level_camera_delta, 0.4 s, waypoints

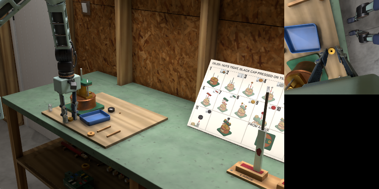R -314 616 1339, -1 100 0, -71 -1 -71, 33. Base. Camera 650, 0 36 93, 100 0 0

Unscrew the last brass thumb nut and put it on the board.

R502400508500518500501 B500500500
